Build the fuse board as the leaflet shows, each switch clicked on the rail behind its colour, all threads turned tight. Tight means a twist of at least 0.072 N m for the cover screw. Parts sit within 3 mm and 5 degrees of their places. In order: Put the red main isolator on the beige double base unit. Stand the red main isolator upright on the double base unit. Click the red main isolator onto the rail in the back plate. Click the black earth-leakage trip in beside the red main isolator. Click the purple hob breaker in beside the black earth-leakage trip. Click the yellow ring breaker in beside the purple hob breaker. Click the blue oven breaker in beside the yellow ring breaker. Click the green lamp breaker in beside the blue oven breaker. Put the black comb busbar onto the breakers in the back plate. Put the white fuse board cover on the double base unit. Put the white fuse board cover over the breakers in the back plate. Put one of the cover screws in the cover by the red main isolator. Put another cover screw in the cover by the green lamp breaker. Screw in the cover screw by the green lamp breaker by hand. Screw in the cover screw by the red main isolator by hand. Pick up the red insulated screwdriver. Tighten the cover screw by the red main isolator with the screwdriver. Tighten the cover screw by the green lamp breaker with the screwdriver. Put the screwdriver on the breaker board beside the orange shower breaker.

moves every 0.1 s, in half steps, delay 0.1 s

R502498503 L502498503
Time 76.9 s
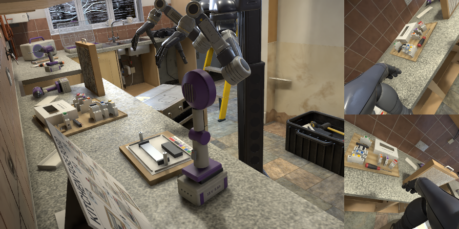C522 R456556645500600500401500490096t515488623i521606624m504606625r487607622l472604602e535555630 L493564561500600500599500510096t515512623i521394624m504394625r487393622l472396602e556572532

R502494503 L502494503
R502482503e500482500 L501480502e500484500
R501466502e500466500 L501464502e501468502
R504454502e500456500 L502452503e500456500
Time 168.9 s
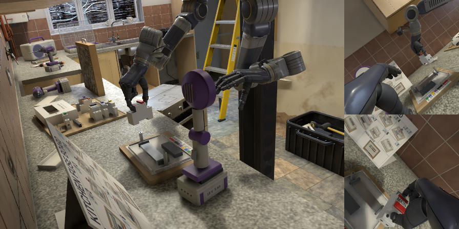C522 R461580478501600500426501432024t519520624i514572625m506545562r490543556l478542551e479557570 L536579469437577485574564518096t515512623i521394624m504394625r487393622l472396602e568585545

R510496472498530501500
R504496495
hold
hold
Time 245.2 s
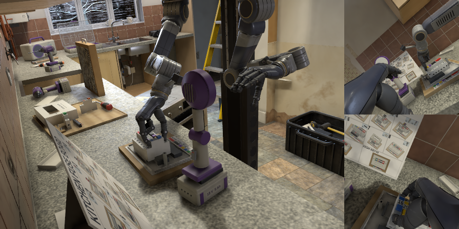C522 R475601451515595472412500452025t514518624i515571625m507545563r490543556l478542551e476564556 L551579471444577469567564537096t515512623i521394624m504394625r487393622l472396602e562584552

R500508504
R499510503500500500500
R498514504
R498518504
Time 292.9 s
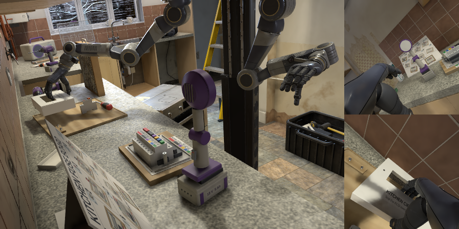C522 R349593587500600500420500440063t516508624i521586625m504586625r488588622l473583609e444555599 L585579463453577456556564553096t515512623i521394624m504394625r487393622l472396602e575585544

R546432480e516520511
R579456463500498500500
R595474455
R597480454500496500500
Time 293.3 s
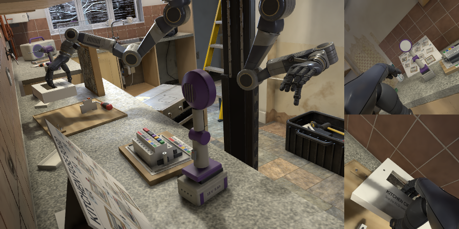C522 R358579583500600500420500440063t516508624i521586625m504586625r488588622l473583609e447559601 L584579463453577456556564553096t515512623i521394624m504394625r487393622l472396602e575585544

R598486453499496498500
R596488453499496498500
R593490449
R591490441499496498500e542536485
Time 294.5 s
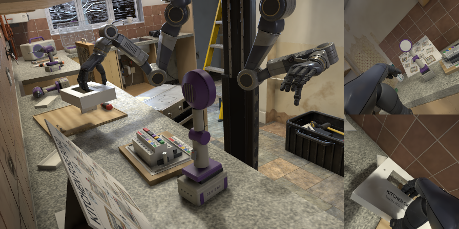C522 R411577539500600501424501435063t516508624i521586625m504586625r488588622l473583609e472582587 L584579463453577456556564553096t515512623i521394624m504394625r487393622l472396602e575585544

R565502416498496501500
R565502416
R563502417498498501500e495498477
R563504417498496501500
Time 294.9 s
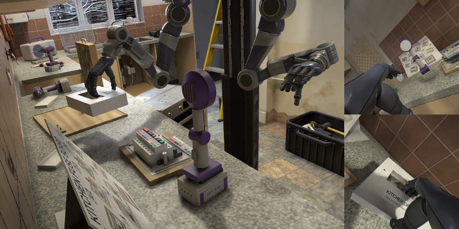C522 R425578520500600501426501433063t516508624i521586625m504586625r488588622l473583609e473583581 L585579463453577456556564553096t515512623i521394624m504394625r487393622l472396602e575585544

R563502417
R558502427
R533500462498498501500
R511498491
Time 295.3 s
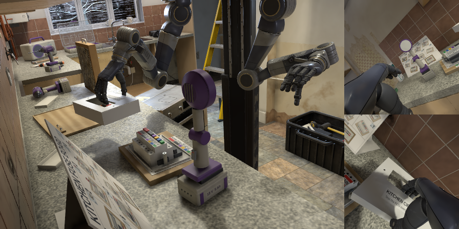C522 R437579503500600500427500431063t516508624i521586625m504586625r488588622l473583609e471581574 L585579463453577456556564553096t515512623i521394624m504394625r487393622l472396602e575585544

hold
hold
hold
R501496502
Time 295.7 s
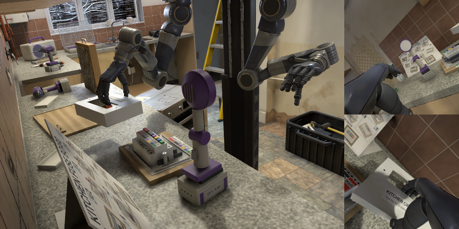C522 R439580500500600500428500431063t516508624i521586625m504586625r488588622l473583609e471581573 L585579463453577456556564553096t515512623i521394624m504394625r487393622l472396602e575585544

B496504493
B488513478
B479524461
R513490506499500503500 B472532448
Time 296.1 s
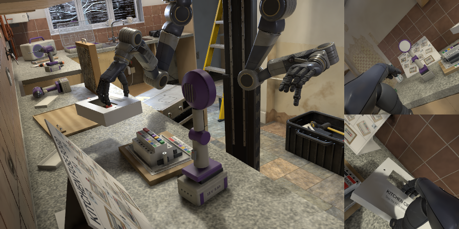C522 R439580504501600500426501433063t516508624i521586625m504586625r488588622l473583609e475581577 L583579462452577457558564551096t515512623i521394624m504394625r487393622l472396602e577585544

B469536442
B470535443
B475529453
B484519468
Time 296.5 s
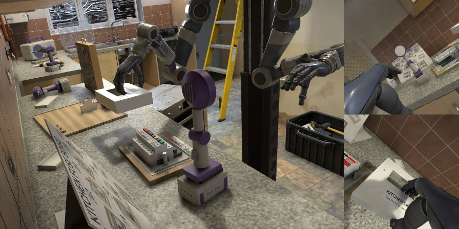C522 R452579529499600500416500446063t516508624i521586625m504586625r488588622l473583609e496581593 L587579463445576465565565540096t515512623i521394624m504394625r487393622l472396602e592585544

B494507486
R488502500
hold
hold
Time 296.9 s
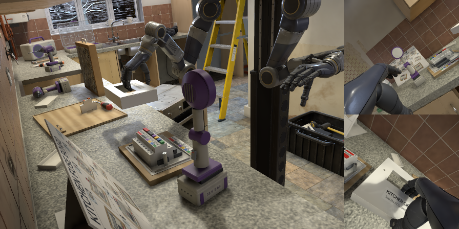C522 R455579535500600500413500452063t516508624i521586625m504586625r488588622l473583609e504581598 L586579462443576469567564537096t515512623i521394624m504394625r487393622l472396602e597584544

hold
hold
hold
hold
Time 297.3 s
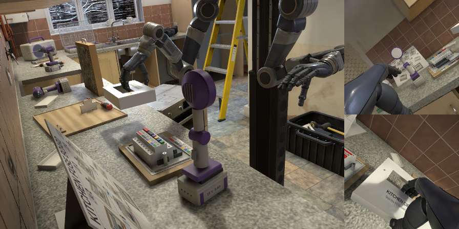C522 R454579536500600500413500451063t516508624i521586625m504586625r488588622l473583609e504581598 L585579462444577469567564537096t515512623i521394624m504394625r487393622l472396602e597585544

hold
hold
R502532503
R502570503501498502500
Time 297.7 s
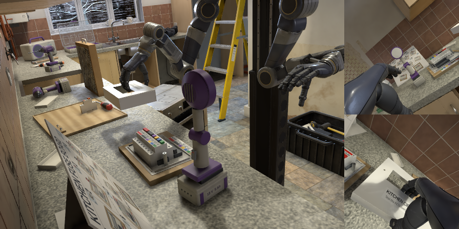C522 R454580535500600500413500451063t516508624i521586625m504586625r488588622l473583609e504581598 L586579462444577469567564537096t515512623i521394624m504394625r487393622l472396602e597585544

R504584502
R502580503501500502500
R502572503501500502500
R501562502
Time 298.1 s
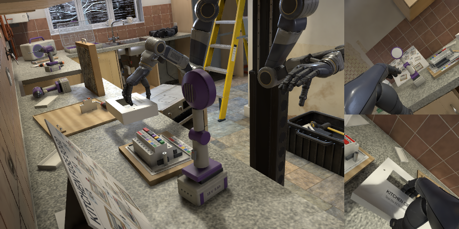C522 R454597536500600501413501451063t516508624i521586625m504585625r488588622l473583609e518587600 L586579462444577469567564537096t515512623i521394624m504394625r487393622l472396602e597585544

R503550501
R503540501
R501528502
R501518502
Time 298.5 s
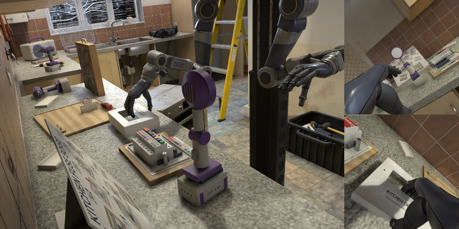C522 R454610536500600502413501451063t516508624i521586625m504585625r488588622l473583609e526588600 L586579462444577469567564537096t515512623i521394624m504394625r487393622l472396602e597585544

R501508502
R503502501500500500500t499511500i499494500m500497500r501498500
R503502501t500504500i500498500m500499500r500499500
Rt500499500i500501500m500501500r500501500l500501500
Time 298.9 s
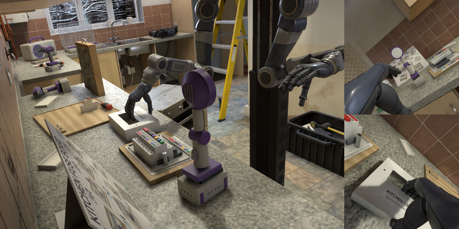C522 R454612536500600502413501451063t516508624i521586625m504585625r488588622l473583609e528589600 L586579462444577469567564537096t515512623i521394624m504394625r487393622l472396602e597585544

Rt500498500i500502500m500503500r500502500l500503500
Rt500497500i500503500m500504500r500504500
Rt500496500i500504500m500505500r500505500l500504500
Rt500489500i500511500m500511500r500512500l500512497
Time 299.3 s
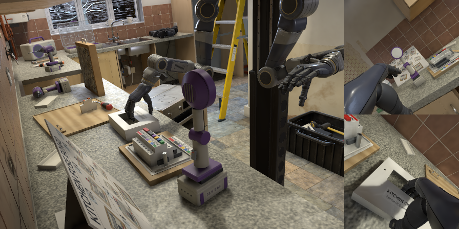C522 R454613536500600502413501451067t515506624i521588625m504587625r488589622l472585609e528589600 L586579462444577469567564537096t515512623i521394624m504394625r487393622l472396602e597585544

Rt500489500i500508500m500511500r500509500l500512496
Ri500507500
Rl500504498
hold
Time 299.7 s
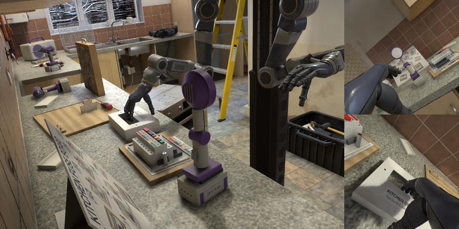C522 R454613536500600502413501451091t515494624i521599625m504600625r488600622l473596607e528589600 L586579462444577469567564537096t515512623i521394624m504394625r487393622l472396602e597585544

hold
R501470502
R501440502
R501430502
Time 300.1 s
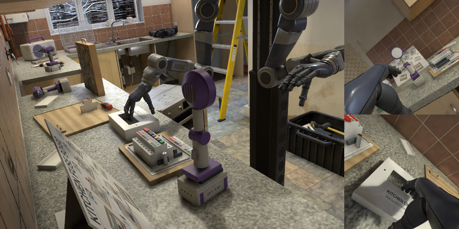C522 R454610536500600502413501451092t515493624i521600626m504600625r488601622l472599605e527588600 L586579462444577469567564537096t515512623i521394624m504394625r487393622l472396602e597585544

R501432502e447488503
R503432501
R501436502
R501460502
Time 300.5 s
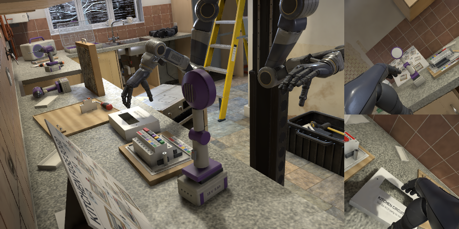C522 R454595536500600502413501451092t515493624i521600626m504600625r488601622l472599605e516586601 L586579462444577469567564537096t515512623i521394624m504394625r487393622l472396602e597585544

hold
R503498501
hold
hold
Lt517491502i501493497m500497500
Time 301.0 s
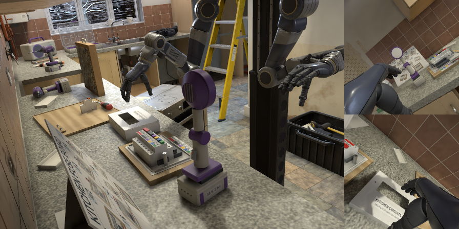C522 R454590536500600502413501451092t515493624i521600626m504600625r488601622l472599605e512585600 L586579462444577469567564537096t515512623i521394624m504394625r487393622l472396602e597585544

Lt548461497i502480490m500484497r499493498l499498499
Lt559431479i504471482m500471491r498479491l496494496
Lt537413459i505470476m500463482r496474486l492488490
Lt498422456m500471481r496473481l491486488
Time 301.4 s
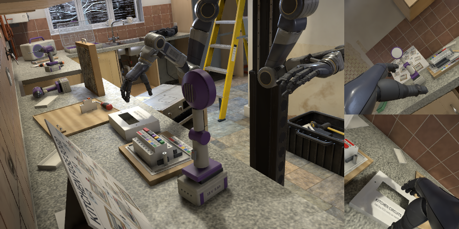C522 R454590536500600502413501451092t515493624i521600626m504600625r488601622l472599605e512585600 L586579462444577469567564537077t573462613i524371611m504370620r486378616l469392600e597585544

Lt481452471m500486489l492487487
Lt481478487m501493493r499491491
Lt490493497i500496495r499496495
Lt494497499l499498497
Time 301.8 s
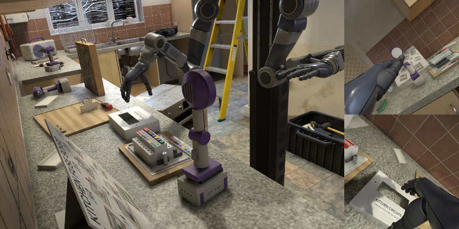C522 R454590536500600502413501451092t515493624i521600626m504600625r488601622l472599605e512585600 L586579462444577469567564537030t560399576i526360601m504348603r483357599l461379588e597585544

Rt517510502i501507498m500503500r500501500 Lt496498500
Rt545535496i503523490m500514498r499509498l499504498
Rt557563479i504533481m500533491r498517495l496508495 Lt499499499
Rt537581460i504530479m500544481r496533484l491517487
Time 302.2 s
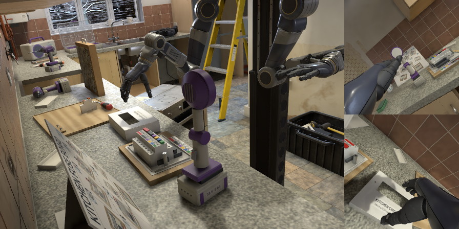C522 R454590536500600502413501451085t548513625i523616620m504610624r487606621l472601604e512585600 L586579462444577469567564537029t556397575i526359601m505347602r482355597l461380588e597585544

Rt499576455i503518484m501532484r496530483l490518485
Rm501518487r497520486l492516484
Rt483523485i501505495m500507493r499510491
Rt492509493i500503497r499506493
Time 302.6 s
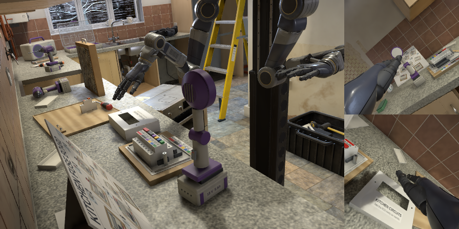C522 R454590536500600502413501451033t566595580i526637604m505649607r483638604l463617592e512585600 L586579462444577469567564537028t555396574i526359601m505347602r482355597l460380588e597585544

R501492502t494504498i501505494 L501492502
R501454502m500501499r500502498 L503454501
R503414501 L503412501
R502396499 L503396501
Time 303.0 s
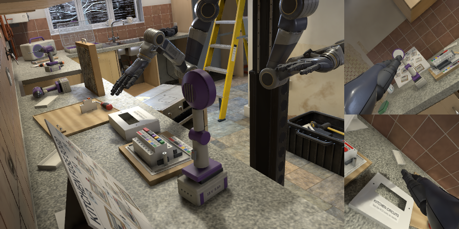C522 R454583536500600502413501451028t556604574i527641601m504653602r482645597l461620589e509584599 L586572462444577469567564537028t555396574i526359601m505347602r482355597l461380588e598585542

R502394499i500503496 L501394502
R503394501e412438471 L501394502
R503394501e405418490 L503396501
R502400499e395388529 L503402501
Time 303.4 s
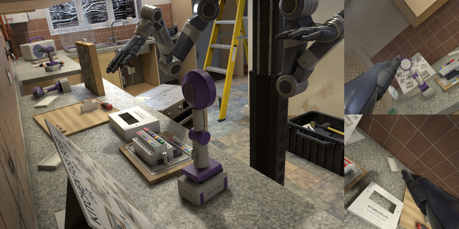C522 R454560536500600502413501451028t555604574i526641600m504653602r482645598l461620589e490572594 L586548462444577469568564537028t555396574i526359601m505346602r482355597l461380588e610589523

R501408502e403372553 L501408502e580470384
R498414508498504494500e424374549 L493412507503498501500e592452388
R495416510494510487500e447382539 L478416514509496496500e593428378
R491434513490516480500e469410537 L456434521517494494500e580410384
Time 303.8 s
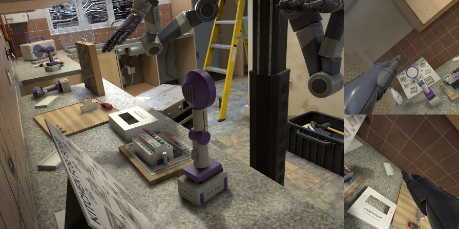C522 R454540536502600501412503453028t555604574i526641600m504653602r483645598l461620589e470546602 L584528463445578470568563539028t555396574i526359601m505346602r482355597l461380588e629583496

R485474517483524470500e491456541 L429470529527490490500e571402404
R481508522477530465500e506496551 L410502537535486487500e563390414
R479524526474532464500e515514557 L403518541536486489500e529382412
R480530527473534465500e522522560 L404524543538486492500e476388408
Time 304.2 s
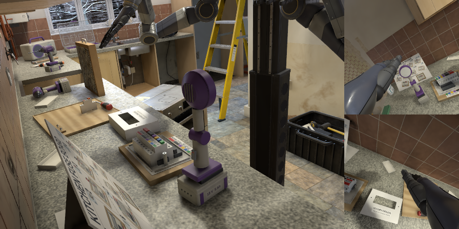C522 R451536539524596485407518469028t555604574i526641600m504653602r483645598l461620589e467534611 L568524470455588484569545556028t555396574i526359601m505346602r482355597l461380588e645559472

R481530526471534469500e528526563 L406524542539486494500e449388414
R485530524469532470500e534538557 L406526539539486494500e425404427
R486530526467532471500e540556541 L408526538538486497500e399438446
R486532526467532474500e549572528 L408526538539486498500e388472463
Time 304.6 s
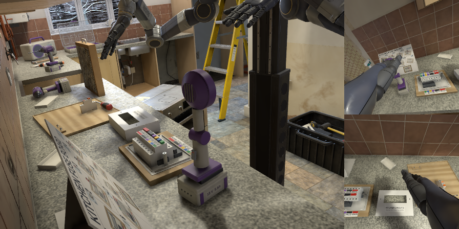C522 R448542543538581456408536487028t555604574i526641600m504653602r483645598l461620589e473540624 L547530479462592506564522573028t555396574i526359601m505346602r482355597l461380588e636535453

R487532525464532478500e555578519 L408528538540486500500e393492481
R487532525463532479500e564580514 L408530538539486501500
R490532525461532480500 L411528539540486503500
R492534524460534483500 L411528539539484506500
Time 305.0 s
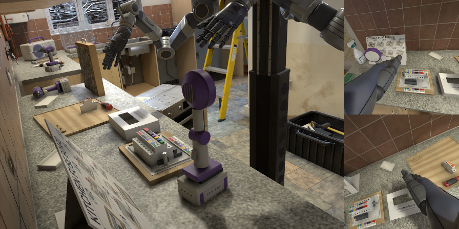C522 R444549548536558427414550496028t555604574i526641600m504653602r483645598l461620589e485557629 L526537488461587529556497583028t555396574i526359601m505346602r482355597l461380588e612531448

R492534522460534486500 L411530539540484507500
R491544520460532490500e597584462 L411532539539486508500
R493564519461530492500e611580443 L412532538538486511500
R495584515470522493500e610564438 L412532538539486513500e451562541
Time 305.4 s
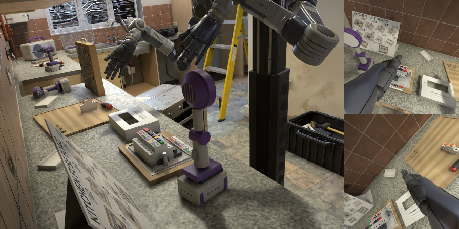C522 R441555551522532408418558500028t555604574i526641600m504653602r483645598l461620589e505576625 L508542496454575547548477585028t555396574i526359601m505346602r482355597l461380588e595539452

R500596507483512496500e588542445 L412532538539484516500e454564546
R504582502494506499500 L412534540537484517500e460556545
R503542501 L412534540537484517500e465552546
L412534540536484519500e469552551
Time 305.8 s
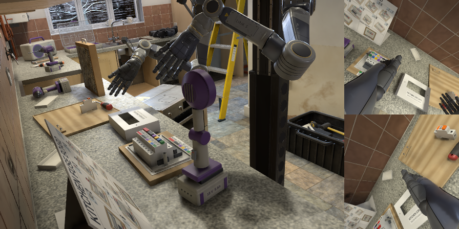C522 R440575553511516402420560501028t555604574i526641600m504653602r483645598l461620589e525586613 L485549507440552561542456579028t555396574i526359601m505346602r482355597l461380588e585551461

L412534540536484522500e473550553
L418544539533486522500e479550556
L429562534527486520500e489552557
L449580524520488516500e503550553
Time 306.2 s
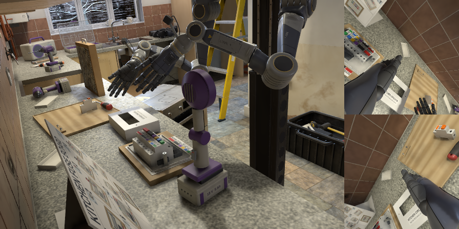C522 R440575553511517402420560501028t555604574i526641600m504653602r483645598l461620589e525587613 L467556515429529564542444571028t555396574i526359601m505346602r482355597l461380588e578561472

L474596512513494509500e519548545
L493584504e522536531
L503546501501498502500e513518516
hold
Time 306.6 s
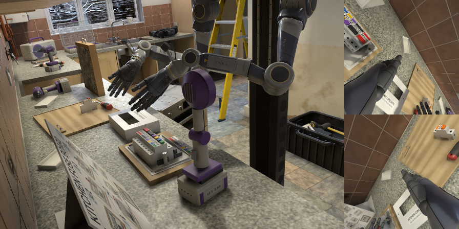C522 R440575553512517402420560501028t555604574i526641600m504653602r483645598l461620589e525587613 L459574518424517563543440567028t555396574i526359601m505346602r482355597l461380588e581570481

hold
hold
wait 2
L505498497
hold
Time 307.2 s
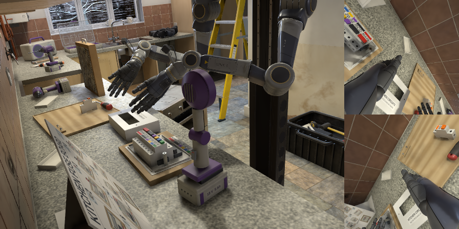C522 R440575553512517402420560501028t555604574i526641600m504653602r483645598l461620589e525587613 L459575518424517562542440568028t555396574i526359601m505346602r482355597l461380588e581571482

hold
L504498500
hold
R503500501 L503500501
R504522500 L502522499
R504552500 L501552497
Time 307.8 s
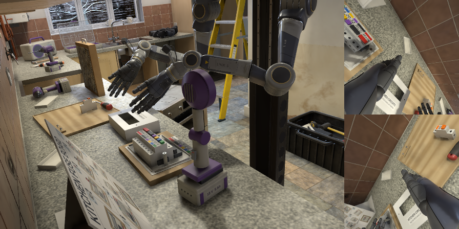C522 R440575553512517402420560501028t555604574i526641600m504653602r483645598l461620589e525587613 L459575518424517562542440568028t555396574i526359601m505346602r482355597l461380588e582571482

R504564500 L502564499
R506558498 L501558502e509512511
R506552498 L502554503e505508508
R503550498 L501550502
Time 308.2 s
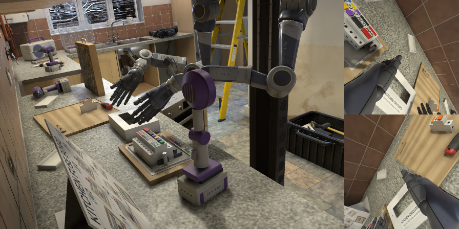C522 R440586553512517402420561501028t555604574i526641600m504653602r483645598l461620589e531588608 L459586517424516563542440568028t555396574i526359601m505346602r482355597l461380588e584574485

R506534491 L498534508
R511512484 L494512516
R514498481 L493500519
R512496482 L495498518
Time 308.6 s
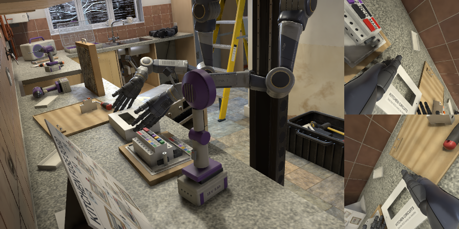C522 R441595551512516402420561501028t555604574i526641600m504653602r483645598l461620589e534589605 L458595520424516563543440567028t555396574i526359601m505346602r482355597l461380588e584576487

R516498478498500501500 L492498522
R521498470l499501498 L488496529l499499498
R519498471l498501499 L490496528r500501502l499500499
R517498475l498500500 L494496523m499501501r500501502l499503503
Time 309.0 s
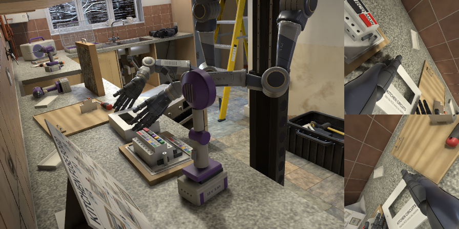C522 R443595548509518402419559503029t555604574i526641600m504655600r483647595l461624584e536589603 L456595522423519561541441569029t555396574i526359601m505345600r482353594l461375583e581575490

Rr500496505l498498502 Lr500503504l498504504
Rl498498502 Lm499502503l498504504
R512498482m500494507r499495506l498497503 Lm499503504l498505504
R512478482r499494507l498496504 L497476521m499503503r500504505l498505504
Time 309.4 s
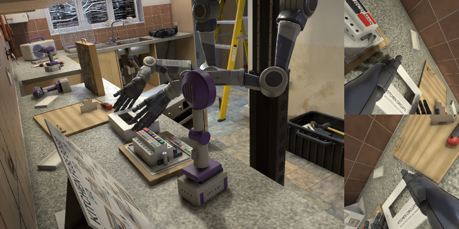C522 R443595547509520402419558504030t555604574i526641600m504657597r482649592l460627580e537589602 L455595523423520560540441570029t555396574i526359601m505344599r482352594l461375583e580575490

R516450480l498493507 L496448524m499502502r500505506l498505504
R518434479m501493508r501491511l499492508 L496426527m500503503r501505506l499504503
R519430478m501492509r501490512l499491509 L497422525m500504505l499504502
R520428475r501490512l499492509 L497422525m500505505l499503502
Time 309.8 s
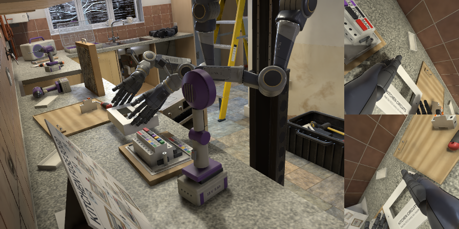C522 R443587547508520402419558506030t555604574i526641600m504657597r482649592l460626579e535589604 L455588523423521560539441571029t555396574i526359601m504345600r481353595l459375583e578574489

R519428474m501493508 L497424525r502507508l499502500
R524434460m501493508r501490511l499493508 L503428512m501507508r502509510l499504503
R532444443m501492509r501490511l499493509 L511438495m501508509l499506506
R541462424r501489511l499492509 L522456471r502509511l499505506
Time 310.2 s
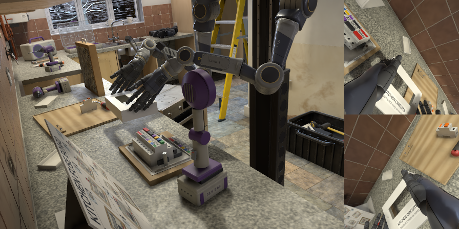C522 R443572545507521402419558506029t555604574i526641600m504655600r482647594l459625582e528588608 L455573522422521559538441571030t555396574i526359601m504343597r482351591l459373578e575571487

R549482409m501491509r501489512 L532478453m500509510r502512513l499505507
R551492403m501492509r502489512 L535490447m500509511r502513514
R551496403r502489511l500493507 L535494447m500510511r502511513l499506508
R551496405490490495500m501493508l500493507 L535494447510506508500m500508509r502511512
